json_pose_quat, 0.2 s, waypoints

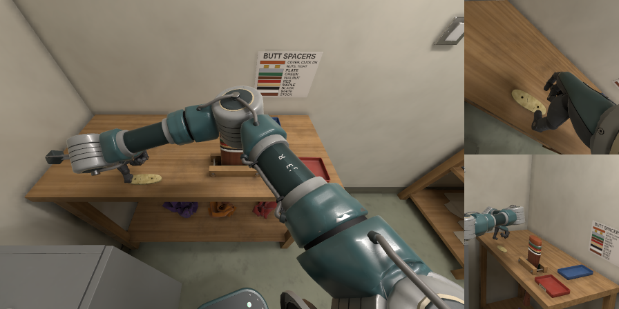R 567 183 895, 0 1 -100, 97 -23 0, 32, tips 15 15 108, 16 80 109, 6 44 74, -10 40 66, -21 39 60. Base. Head -18 48. Camera 139 -16 1367, 63 -21 -75, -30 -95 1
{"arm": {"position": [0.567, 0.183, 0.895], "rotation": [0.005, -0.783, -0.621, -0.002], "gripper": 0.032, "thumb": [0.015, 0.015, 0.108], "index": [0.016, 0.080, 0.109], "middle": [0.006, 0.044, 0.074], "ring": [-0.010, 0.040, 0.066], "little": [-0.021, 0.039, 0.060]}, "base": [0.000, 0.000, 0.000], "head": [-0.307, 0.838]}

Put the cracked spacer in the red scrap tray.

{"arm": {"position": [0.567, 0.183, 0.863], "rotation": [0.007, -0.786, -0.619, -0.006], "thumb": [0.015, 0.014, 0.108], "index": [0.015, 0.079, 0.109], "middle": [0.007, 0.044, 0.075], "ring": [-0.010, 0.041, 0.066]}, "head": [-0.306, 0.837]}
